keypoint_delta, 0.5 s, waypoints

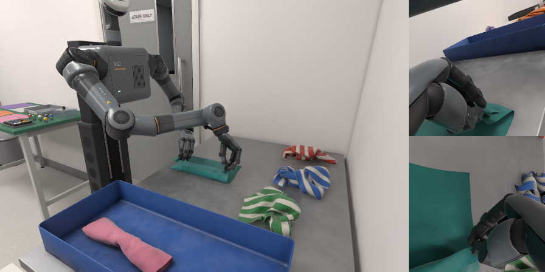R 87 412 819, -22 88 -43, 92 33 21, 0, tips 16 48 120, 24 54 124, 6 55 124, -13 50 121. L -105 413 917, -19 88 -44, -32 37 87, 0, tips 15 -45 121, 24 -56 123, 6 -57 124, -13 -53 121. Base. Camera 1260, 0 32 95, 100 0 0

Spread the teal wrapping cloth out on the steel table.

R500502503500500499500500499t501493502i500501500m500502500r499508500 L499500499503503505502504505t503504501i500499500m500499500r499494500 B500500501
